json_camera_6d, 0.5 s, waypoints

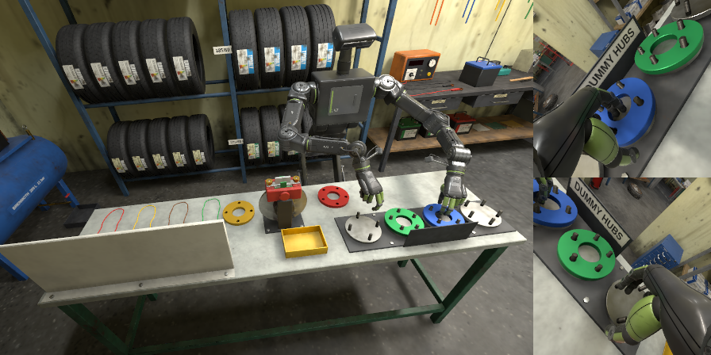R 419 97 1014, 5 78 62, 41 55 -73, 61, tips 15 9 124, 24 85 125, 6 85 125, -10 40 66, -21 39 60. L 739 124 1045, 2 84 54, 35 -52 78, 61, tips 15 -9 124, 23 -84 126, 6 -84 126, -10 -40 66, -21 -39 60. Base. Camera 820, -5 -79 -62
{"right": {"position": [0.419, 0.097, 1.014], "rotation": [0.909, -0.293, 0.296, 0.413, 0.550, -0.726], "gripper": 0.061, "thumb": [0.015, 0.009, 0.124], "index": [0.024, 0.085, 0.125], "middle": [0.006, 0.085, 0.125], "ring": [-0.010, 0.040, 0.066], "little": [-0.021, 0.039, 0.060]}, "left": {"position": [0.739, 0.124, 1.045], "rotation": [-0.935, -0.175, 0.309, 0.354, -0.516, 0.780], "gripper": 0.061, "thumb": [0.015, -0.009, 0.124], "index": [0.023, -0.084, 0.126], "middle": [0.006, -0.084, 0.126], "ring": [-0.010, -0.040, 0.066], "little": [-0.021, -0.039, 0.060]}, "base": [0.000, 0.000, 0.000]}

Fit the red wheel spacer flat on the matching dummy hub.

{"right": {"position": [0.338, 0.050, 1.066], "rotation": [0.909, -0.293, 0.295, 0.413, 0.549, -0.726], "gripper": 0.061, "thumb": [0.015, 0.009, 0.124], "index": [0.024, 0.085, 0.126], "middle": [0.006, 0.085, 0.125], "ring": [-0.010, 0.040, 0.066], "little": [-0.022, 0.039, 0.059]}, "left": {"position": [0.684, 0.077, 1.039], "rotation": [-0.947, -0.152, 0.282, 0.319, -0.530, 0.786], "gripper": 0.060, "thumb": [0.015, -0.009, 0.124], "index": [0.023, -0.084, 0.126], "middle": [0.006, -0.084, 0.126], "ring": [-0.010, -0.040, 0.066], "little": [-0.021, -0.039, 0.060]}, "base": [0.000, 0.000, 0.000]}
